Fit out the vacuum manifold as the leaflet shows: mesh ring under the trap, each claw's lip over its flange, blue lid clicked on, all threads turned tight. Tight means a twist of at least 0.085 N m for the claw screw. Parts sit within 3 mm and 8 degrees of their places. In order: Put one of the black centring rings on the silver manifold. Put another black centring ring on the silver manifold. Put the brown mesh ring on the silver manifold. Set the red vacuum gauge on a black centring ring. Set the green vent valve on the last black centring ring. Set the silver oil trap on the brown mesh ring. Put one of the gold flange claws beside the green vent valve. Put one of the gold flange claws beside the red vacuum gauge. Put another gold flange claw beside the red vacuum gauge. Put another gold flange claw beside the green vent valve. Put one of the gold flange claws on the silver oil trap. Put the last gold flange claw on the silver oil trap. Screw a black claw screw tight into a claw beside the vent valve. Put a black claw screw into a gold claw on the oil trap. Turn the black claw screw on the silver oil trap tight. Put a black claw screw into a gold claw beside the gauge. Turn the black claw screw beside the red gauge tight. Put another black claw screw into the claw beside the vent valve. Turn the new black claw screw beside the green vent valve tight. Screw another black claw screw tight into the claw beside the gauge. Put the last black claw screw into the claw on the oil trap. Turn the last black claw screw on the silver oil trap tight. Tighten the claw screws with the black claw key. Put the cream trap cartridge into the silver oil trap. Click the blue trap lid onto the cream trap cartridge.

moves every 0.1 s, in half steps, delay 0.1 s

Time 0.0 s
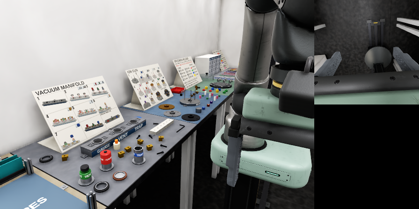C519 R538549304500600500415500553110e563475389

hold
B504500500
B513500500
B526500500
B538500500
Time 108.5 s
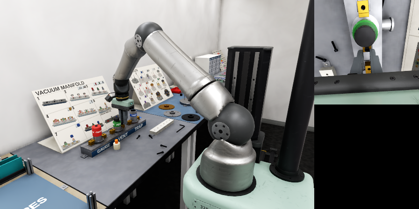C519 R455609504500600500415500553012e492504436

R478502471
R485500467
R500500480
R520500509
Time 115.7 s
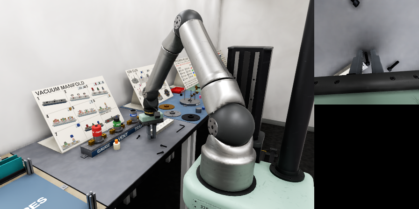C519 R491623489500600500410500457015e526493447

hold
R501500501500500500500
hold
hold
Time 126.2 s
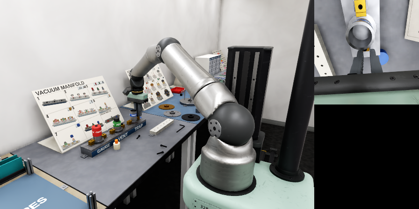C519 R470609529500600500415500553013e509514456

R503500483
R521500510
R525500529
R515500530
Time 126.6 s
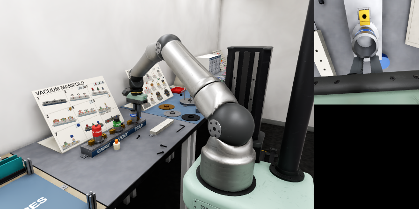C519 R471609529499600500415499553013e511513456

R497500517
R479500490
R477500470
R487500466
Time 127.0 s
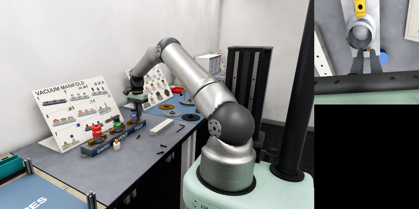C519 R470609529500600500415500553013e509514456

R503498483
R521500510
R525500529
R515500530
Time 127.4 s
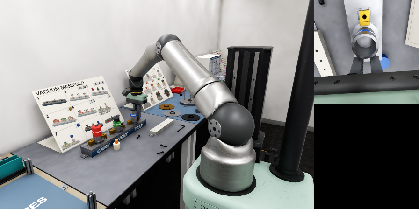C519 R471609529499600500415499552013e510513456

R497500517
R480500491
R478500471
R487500466
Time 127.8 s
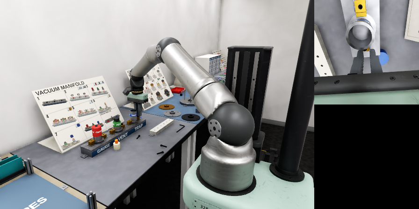C519 R470609529500600500415500553013e509514456

R503500483
R521500510
R525498529
R515500530
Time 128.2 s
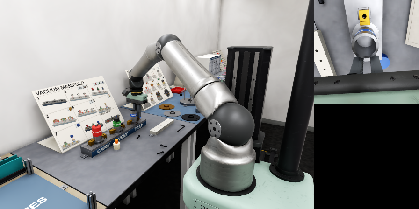C519 R471609529499600500415499553013e511513456

R495500515
R478500491
R478500471
R485500467
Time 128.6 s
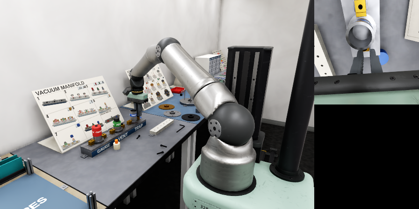C519 R470609529501600500415500553013e509514456

R502498482
R521500508
R525500529
R516500532
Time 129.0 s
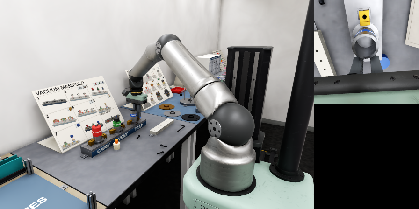C519 R471609529499600500415499552013e510513456

R497500517
R478500491
R477500470
R485500464
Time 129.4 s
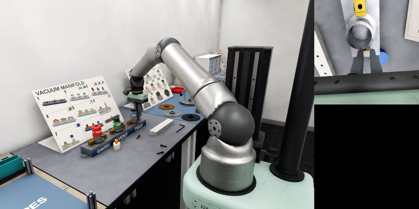C519 R471609530501600501415500553013e509514456

R496500473
R514500506
R512500524
R509500521
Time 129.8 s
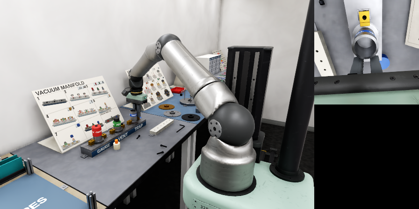C519 R471609529500600500415500553012e510513456

hold
hold
R499486499
R500466500
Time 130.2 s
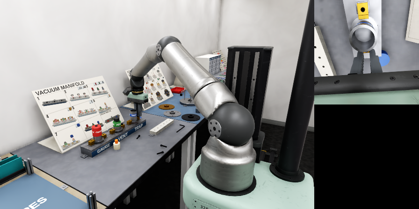C519 R471608530500600500415500553012e510513456

R500442500
R500430497
R500440483500498500500
R504460463500494500503
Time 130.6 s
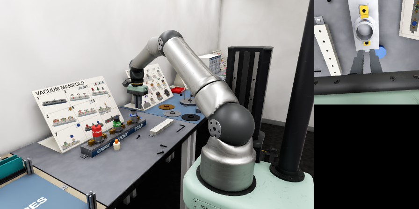C519 R471595528500600501415499552012e512506452

R507482432499490499500
R511494407499488499503
R511500393500486500500
R514500393500484500500
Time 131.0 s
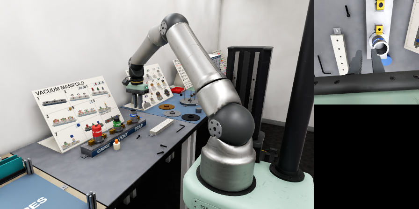C519 R473592509500600501410500544019e515491441

R511506410499486499500
R507518432497490500500
R504544463
R503572486
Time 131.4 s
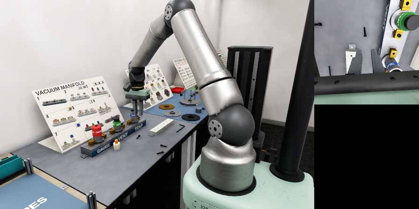C519 R475597494500600500407500537019e517485434

R500592497500500500500
R500592500
R500570500
R500546500
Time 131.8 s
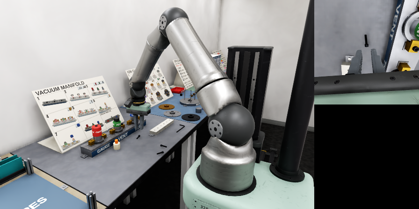C519 R475616494500600500407500537019e512493441

R500520500
hold
hold
R500510500
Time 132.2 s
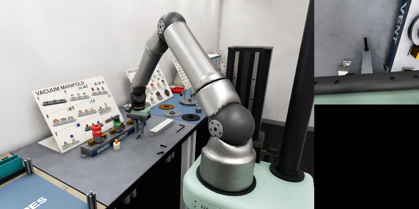C519 R475618494500600500407500537019e511495442

R500520500
R500522500
R499520499
R500512500
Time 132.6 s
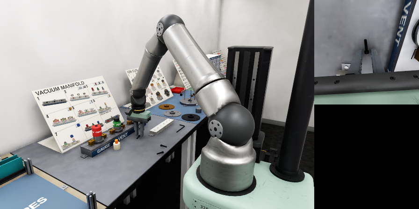C519 R475623494500600500407500537019e510497444

R500504500
hold
hold
R500500500500498500482
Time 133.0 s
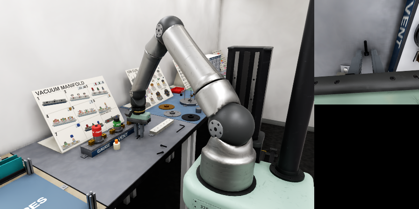C519 R475624494500600500407500537019e510497444

hold
hold
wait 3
R500484500
R500466500
